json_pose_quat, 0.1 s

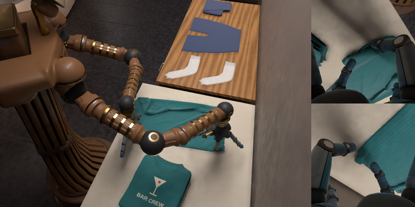R 747 -551 891, 0 0 -100, 57 82 0, 56, tips 0 -36 179, 146 0 157, 0 40 179, -142 0 161. L 322 -320 898, 3 3 -100, -77 64 -1, 58, tips 0 38 179, 145 0 159, 0 -40 179, -146 0 157. Base. Camera 87 -1236 2131, 27 64 -72, 92 -39 0
{"right": {"position": [0.747, -0.551, 0.891], "rotation": [0.003, -0.297, -0.955, 0.000], "gripper": 0.056, "thumb": [0.000, -0.036, 0.179], "index": [0.146, 0.000, 0.157], "middle": [0.000, 0.040, 0.179], "ring": [-0.142, 0.000, 0.161]}, "left": {"position": [0.322, -0.320, 0.898], "rotation": [0.021, -0.425, 0.905, 0.007], "gripper": 0.058, "thumb": [0.000, 0.038, 0.179], "index": [0.145, 0.000, 0.159], "middle": [0.000, -0.040, 0.179], "ring": [-0.146, 0.000, 0.157]}, "base": [0.000, 0.000, 0.000]}

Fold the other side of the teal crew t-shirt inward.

{"right": {"position": [0.757, -0.545, 0.880], "rotation": [0.000, -0.297, -0.955, 0.000], "gripper": 0.048, "thumb": [0.000, -0.033, 0.179], "index": [0.147, 0.000, 0.157], "middle": [0.000, 0.034, 0.179], "ring": [-0.146, 0.000, 0.158]}, "left": {"position": [0.330, -0.322, 0.887], "rotation": [0.031, -0.385, 0.923, 0.010], "gripper": 0.046, "thumb": [0.000, 0.034, 0.178], "index": [0.145, 0.000, 0.157], "middle": [0.000, -0.034, 0.177], "ring": [-0.145, 0.000, 0.159]}}
